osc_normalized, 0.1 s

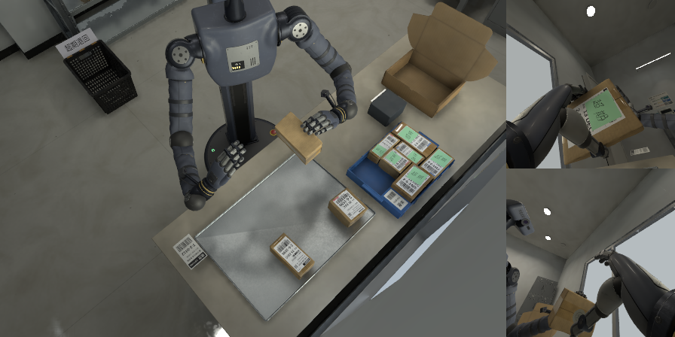R 510 -138 365, -40 91 -2, 18 10 98, 96, tips 15 -28 114, 21 121 115, 4 121 115, -13 122 112, -28 116 93. L 486 109 327, 29 -92 -27, -26 19 -95, 96, tips 14 16 121, 21 -111 122, 4 -109 123, -12 -109 120, -28 -104 102. Base. Camera 1145 -237 1426, -46 11 -88, 30 95 -4

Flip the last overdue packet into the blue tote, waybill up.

[-0.002, -0.084, 0.002, 0.000, 0.000, 0.000, -1.00, 0.000, 0.000, 0.000, 0.000, 0.000, 0.000, 0.000, 0.000, 0.000, 0.000, 0.000, 0.000, 0.000, 0.000, 0.000, 0.032, 0.096, -0.059, 0.105, 0.030, -0.016, -1.00, 0.000, 0.000, 0.000, 0.000, 0.000, 0.000, 0.000, 0.000, 0.000, 0.000, 0.000, 0.000, 0.000, 0.000, 0.000, 0.000, 0.000, 0.000]
